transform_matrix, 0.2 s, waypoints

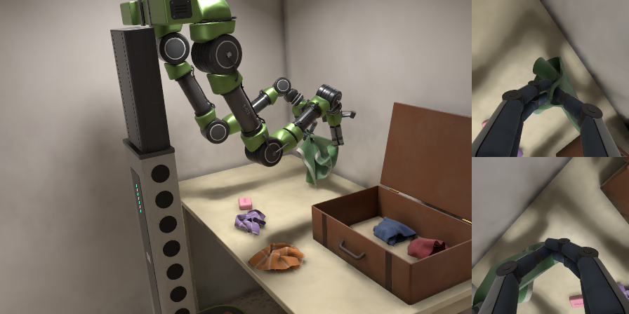R 631 -80 244, 18 0 -98, -61 -79 -12, 0, tips 0 -6 142, 12 0 142, -12 8 145. L 624 135 244, 18 1 -98, 70 -71 13, 0, tips 0 9 146, 12 -7 148, -12 -7 147. Base. Camera -469 -1557 815, 38 87 -31, 90 -43 -9
right matrix: 0.775 -0.605 0.183 0.631 -0.617 -0.787 0.005 -0.080 0.141 -0.117 -0.983 0.244; gripper: 0.000; thumb: 0.000 -0.006 0.142; index: 0.012 0.000 0.142; middle: -0.012 0.008 0.145
left matrix: 0.693 0.697 0.184 0.624 0.708 -0.706 0.008 0.135 0.136 0.125 -0.983 0.244; gripper: 0.000; thumb: 0.000 0.009 0.146; index: 0.012 -0.007 0.148; middle: -0.012 -0.007 0.147
base: 0.000 0.000 0.000

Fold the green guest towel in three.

right matrix: 0.779 -0.609 0.147 0.608 -0.617 -0.787 0.009 -0.082 0.110 -0.098 -0.989 0.214; thumb: 0.000 0.008 0.134; index: 0.012 -0.006 0.139; middle: -0.012 -0.006 0.138
left matrix: 0.698 0.701 0.149 0.601 0.707 -0.707 0.012 0.137 0.113 0.097 -0.989 0.214; thumb: 0.000 -0.017 0.132; index: 0.012 0.014 0.137; middle: -0.012 0.014 0.137
